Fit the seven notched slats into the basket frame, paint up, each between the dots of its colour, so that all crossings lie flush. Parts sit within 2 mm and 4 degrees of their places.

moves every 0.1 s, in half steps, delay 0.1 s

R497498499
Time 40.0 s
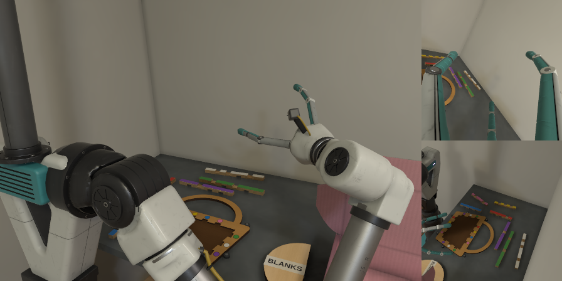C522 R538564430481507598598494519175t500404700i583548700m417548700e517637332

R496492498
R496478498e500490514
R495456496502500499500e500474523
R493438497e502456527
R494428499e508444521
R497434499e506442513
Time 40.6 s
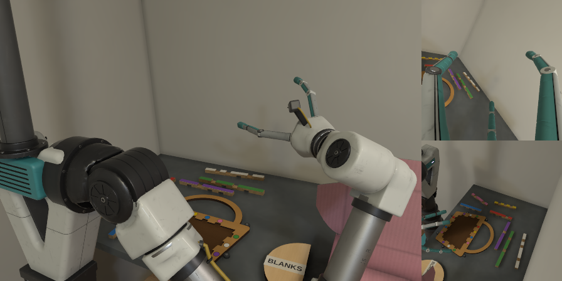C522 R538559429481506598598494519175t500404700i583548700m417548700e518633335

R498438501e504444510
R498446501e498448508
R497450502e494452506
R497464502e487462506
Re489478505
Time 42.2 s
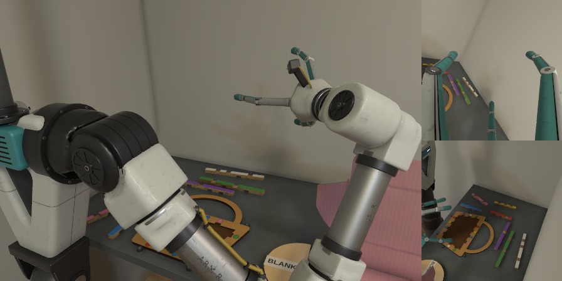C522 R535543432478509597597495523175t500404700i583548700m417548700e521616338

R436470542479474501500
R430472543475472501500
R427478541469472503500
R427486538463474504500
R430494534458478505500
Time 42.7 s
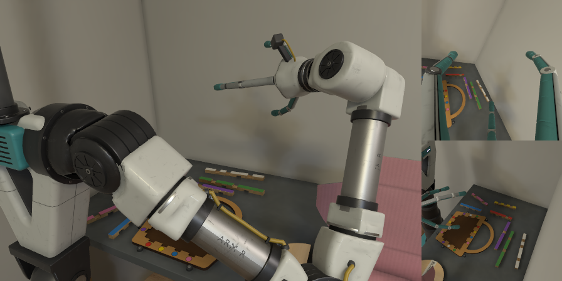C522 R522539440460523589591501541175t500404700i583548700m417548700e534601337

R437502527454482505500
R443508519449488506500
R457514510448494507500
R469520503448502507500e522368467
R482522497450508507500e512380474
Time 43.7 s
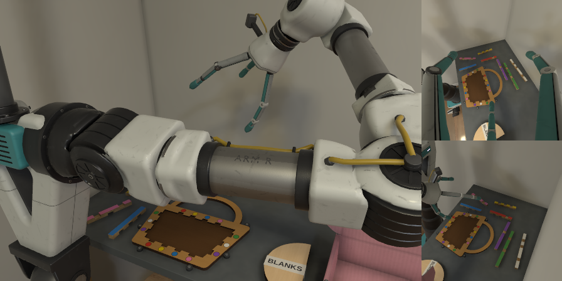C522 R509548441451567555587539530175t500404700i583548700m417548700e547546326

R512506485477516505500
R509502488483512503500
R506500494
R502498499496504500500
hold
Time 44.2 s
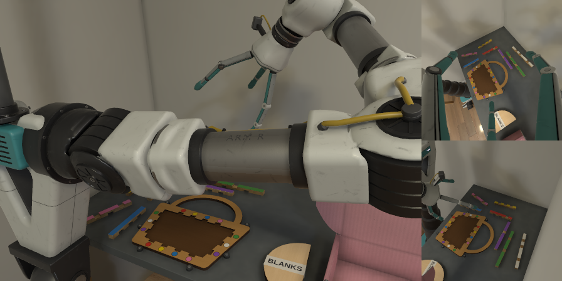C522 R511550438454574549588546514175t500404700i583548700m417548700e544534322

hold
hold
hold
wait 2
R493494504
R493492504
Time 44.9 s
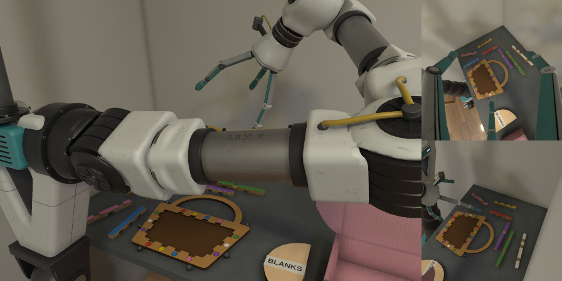C522 R512551438454574549588546513175t500404700i583548700m417548700e544534322

hold
hold
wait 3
R498498504
R496502505499502503500e503514501
R497506507499506506500
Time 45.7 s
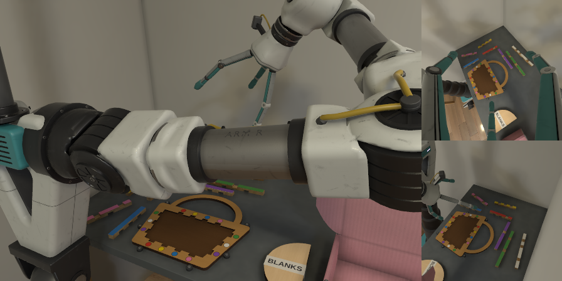C522 R511550438454574549588546513175t500404700i583548700m417548700e544533321

R496508509500508507500
R494512513498508508500e510538508
R492514517497510511500e509536511
R488518522497510511500e510538513
R484518527497512514500e513552520
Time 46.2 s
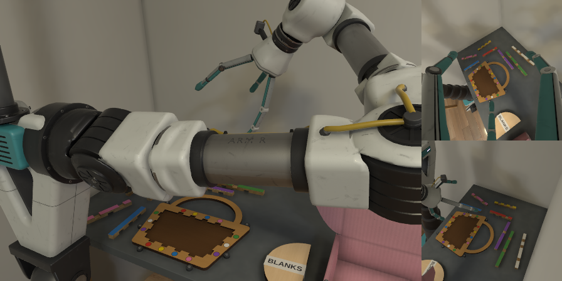C522 R511553440453572550586550509175t500404700i583548700m417548700e545537322

R480520532498512515500e516554530
R474522537496512517500e517554532
R465524543494510518500
R458522550494510518500e519548549
R448522556493508519500e517534551
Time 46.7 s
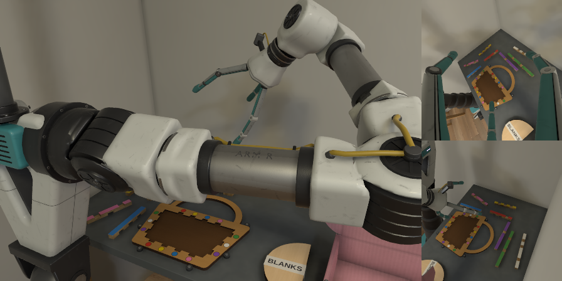C522 R507558445449568553580560500175t500404700i583548700m417548700e548549328

R439522557492508517500e514516545
R426520555491506515500e515520559
R419520555490504514500e514516569
R410518556489502512500e514510579
R403518556488502507500e512500584
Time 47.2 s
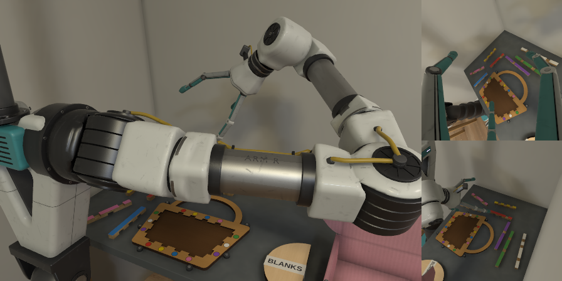C522 R494563457444565551572569492175t500404700i583548700m417548700e552556343

R396518553486502504500e511488590
R391518549486500500500e509476594
R390518543486500497500e504464597
R391520537486500492500e501454593
R394524530486502490500e497444589
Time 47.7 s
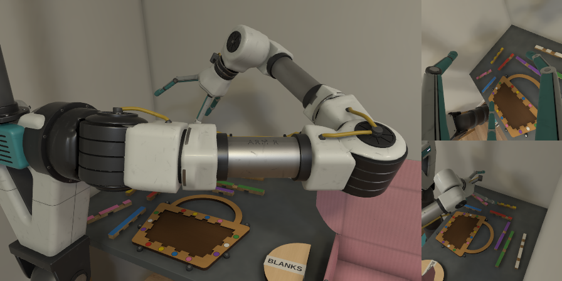C522 R474567467442568545570570485175t500404700i583548700m417548700e554554364

R402528523486504485500e491436588
R410534518487504482500e485424582
R421536514487506480500e480418574
R435540510488508477500e474410568
R449542506490510476500e471406556
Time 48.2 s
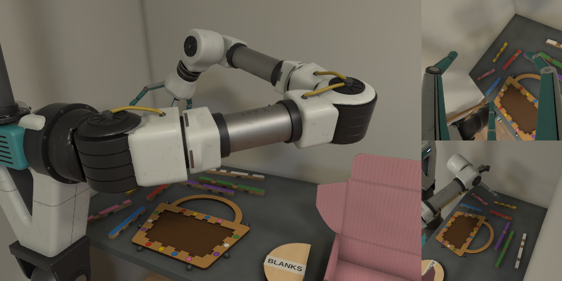C522 R455574472450578539576560477175t500404700i583548700m417548700e552540384

R463544504492512472500e468402548
R478542502495512473500e464402537
R489540502496514472500e461404531
R503538501496514472500e460408523
R513534502498516473500e458416519
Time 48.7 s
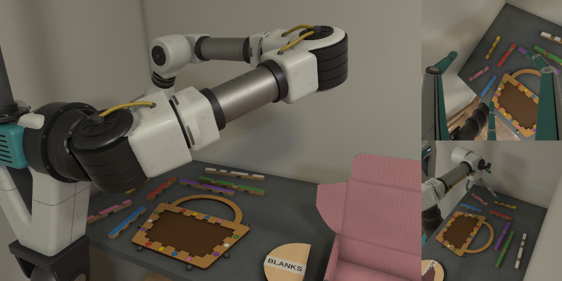C522 R449584473469587537584544467175t500404700i583548700m417548700e544519396

R520528502499516475500e460420511
R524524501500516477500e461426505
R527518502501514478500e463434502
R529516501502512480500e466442498
R527510502501512483500e472452496
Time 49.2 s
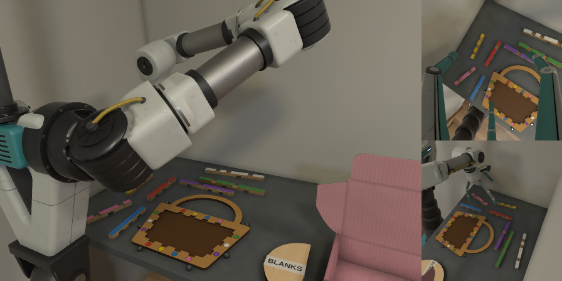C522 R455591474488592539586529457175t500404700i583548700m417548700e535502399

R524508501502510485500e476460496
R520504502503508489500e482470494
R514502500502506492500e487478494
R509500499e494490494
Re499496494
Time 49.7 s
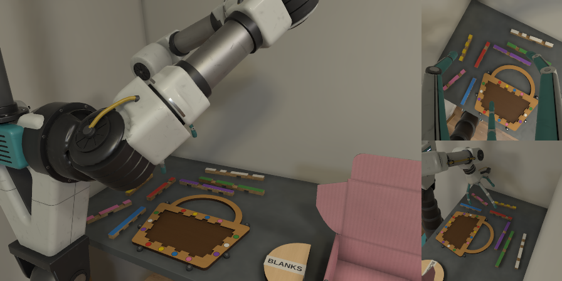C522 R461593475500592540585521452175t500404700i583548700m417548700e529493399

hold
hold
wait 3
R498500497
hold
hold
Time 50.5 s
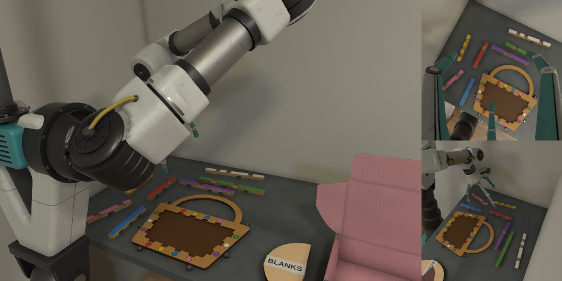C522 R462593474501591540585521451175t500404700i583548700m417548700e528492399

hold
R496500500500502500500
R483510506500508504500t500506500i495497500m505497500
R469522515501518509500t500512500i490494500m510494500
R452536525501530516500t500512500i490494500m510494500
R441544534500540523500t500511500i491495500m509495500
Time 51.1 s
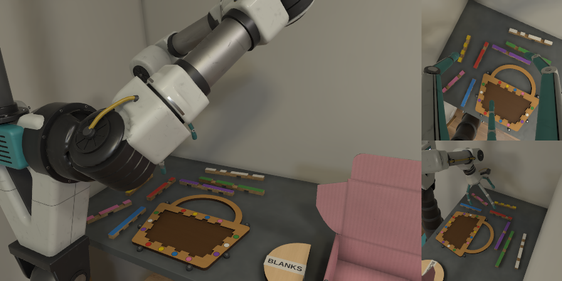C522 R461595475501591541583522448166t500411700i577545700m423545700e527492401

R427554541502548529500t500511500i490495500m510495500
R417562545502556534500t500511500i490495500m510495500e448522591
R408568550502560537500t500511500i491494500m509495500e442530597
R407570551500560538500t500511500i491494500m509494500e437538596
R410570549499558536500t500511500i491494500m509494500
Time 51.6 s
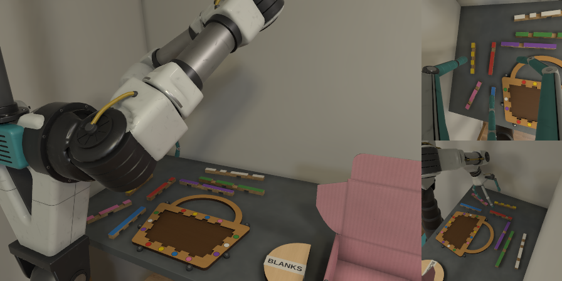C522 R446606484496591542554537424129t500430700i562536700m438536700e517496419

R418566546499552533500t500511500i490495500m510494500
R431560541500544526500t500511500i490495500m510495500
R444552535499534522500t500511500i490494500m510494500
R460542527500522514500t500502500i497498500m503498500
R472534520501512509500t500507499i491494499m509494499
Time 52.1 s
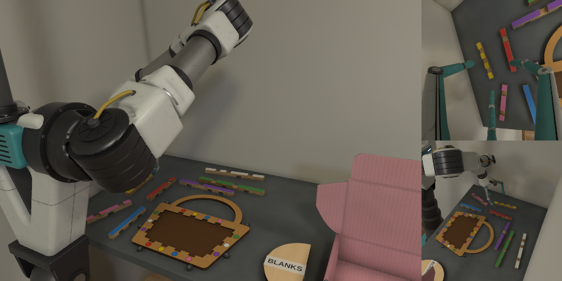C522 R430620493492590543516543411093t500448700i546527700m454527700e505505436

R484520512500506504500t500502500i497498500m503498500
Rt500506500i494497500m506497500
Rt500499500i502501500m499501500
hold
hold
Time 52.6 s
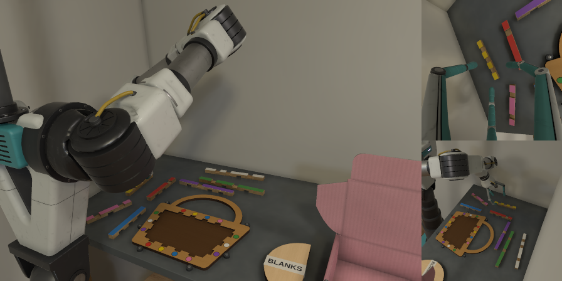C522 R427624496490590543509544411079t500454700i540523700m461523700e503510440

Rm499501500
Rt500499500i493496500m499501500
Ri495497501
Ri495498501
Ri495498501m499500500
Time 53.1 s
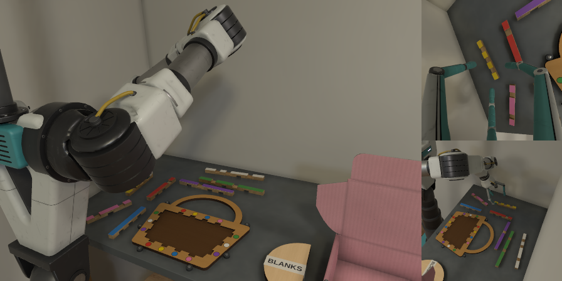C522 R427624496490590543509544411080t500451699i537521700m458524699e503510440

Ri494497500
Ri494497500
Ri495497500
Ri495497500
Ri495497500
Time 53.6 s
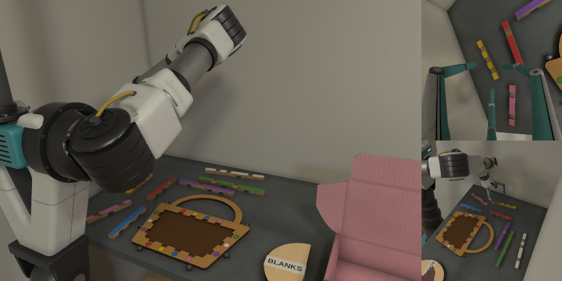C522 R427624496490590543509544411075t500451699i529517700m458524699e503510440

Ri495497500
Ri495497500
Ri495497500
Ri495497500
Ri495497500
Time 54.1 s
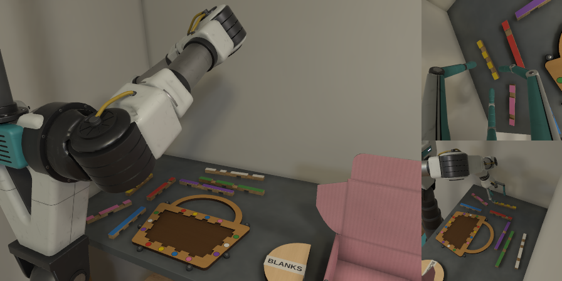C522 R427624496490590543509544411069t500451699i521513700m458524699e503510440

R497502499i495497500
R495510508492500498500i494496499
R494522518481500495500i494496499
R491532531469500491500
R490538541459500490500
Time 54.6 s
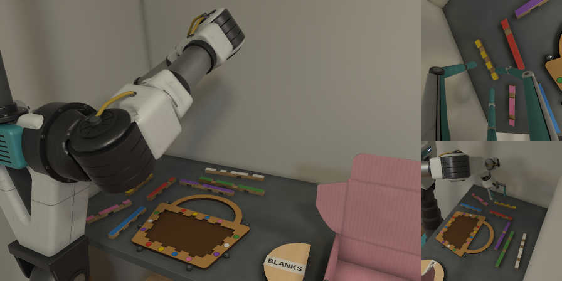C522 R427627497492592538509538408062t500451699i513507699m458524699e502512441

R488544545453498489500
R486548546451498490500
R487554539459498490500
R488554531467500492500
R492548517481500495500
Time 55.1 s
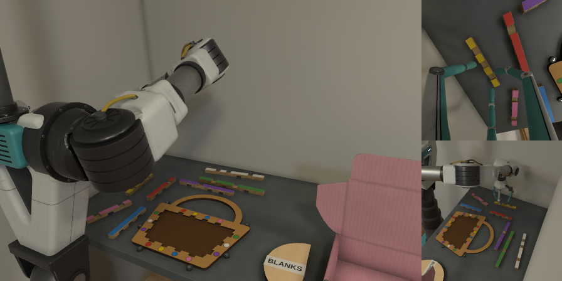C522 R425637504499600506512507401061t500451699i511506699m458524699e493527451

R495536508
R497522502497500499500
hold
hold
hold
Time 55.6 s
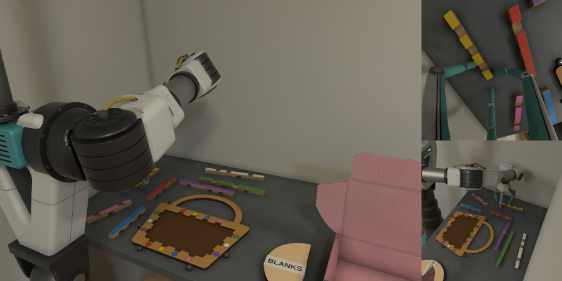C522 R425644506500600500512500401061t500451699i511506699m458524699e488536454

hold
hold
R499476498504500500500
R501454497510500501500
R506424494526500505500e539424471
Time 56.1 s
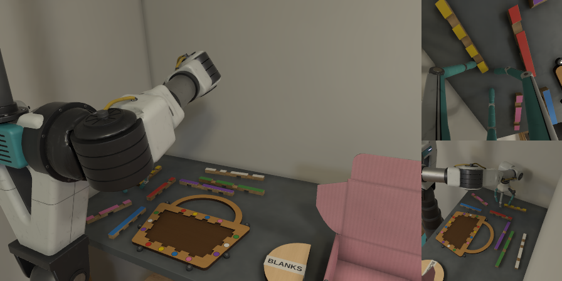C522 R425642506500600501512501401061t500451699i511506699m458524699e488535454

R513410490542500507500
R521410489556500510500
R528424488561500511500
R526454493551500511500
R521480499539498509500
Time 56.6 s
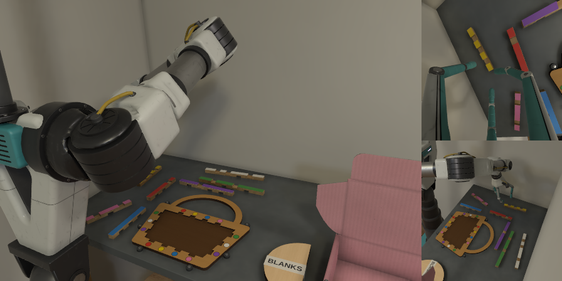C522 R429626507495594534510534406061t500451699i511506699m458524699e498516445

R511498503
hold
hold
hold
hold
R497508511491502496500
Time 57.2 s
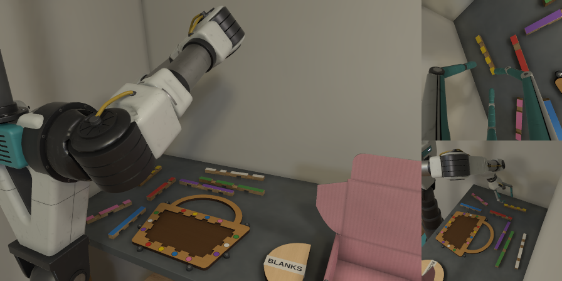C522 R431624508492589545510546412061t500451699i511506699m458524699e502510440

R497520525481502495500
R497532544467502492500
R497538556458500493500
R497544563453498492500
R494548563450498491500
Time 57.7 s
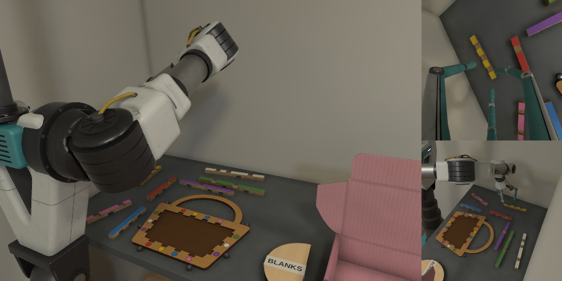C522 R431630514496596528510528405061t500451699i511506699m458524699e499518446

R493554554455498492500
R493554542465500493500
R495546526479500497500
R498536513
R500520504
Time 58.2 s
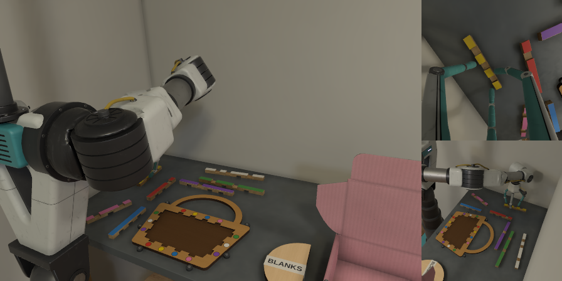C522 R431641522500600500512500401061t500451699i511506699m458524699e485538455

R500510500
hold
hold
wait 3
Rt500504500i494497499m504498500
hold
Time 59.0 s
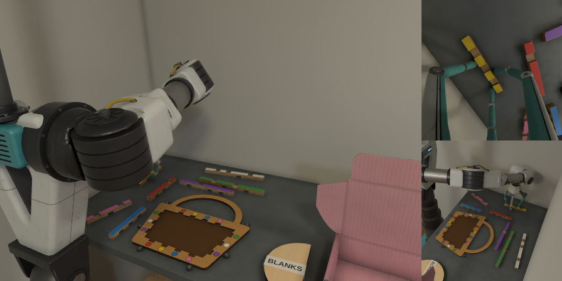C522 R431643522500600500512500401061t500451699i511506699m458524699e484541456

Ri494497499
Ri496497499
Ri496497499
Ri494496498
Rt500502500m502500500
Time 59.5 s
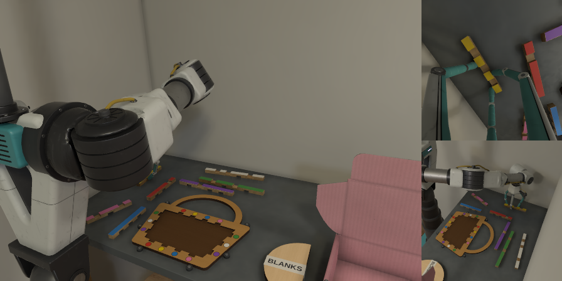C522 R431643522500600500512500401051t500455699i505503698m461522699e484541456

Ri494496498
Rt500503501i493496498m504501501
Rt500503501m505502501
Rt500504501i493496497
Rt500503500m506502500
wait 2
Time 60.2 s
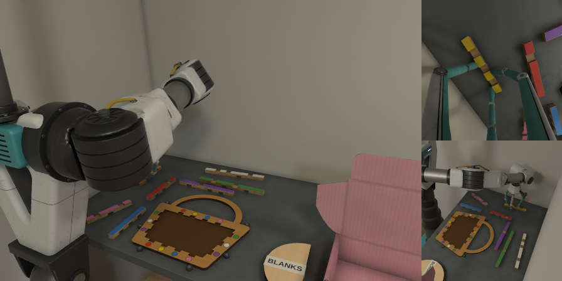C522 R431643522500600500512500401050t500456701i504503699m461523700e484540456

R500484493
R503470486
R510456468
R518454446500502500500
R530456423
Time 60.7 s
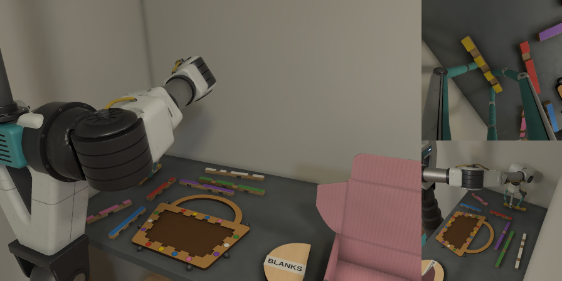C522 R432640520500600500512500401050t500456700i505503699m462523700e486537455

R538462401e580442458
R545468387498502501500e583442451
R547474379497504499500
R548480376497504499500
R548484376497504499500
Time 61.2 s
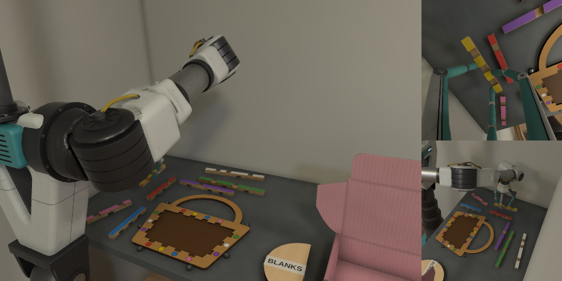C522 R440633501500600501510501401050t500456700i505503699m462523700e502525446

R550488375
R550490375500504500500
R550492375
R548494376499504498500e564470429
R548496376497504499500e559472428
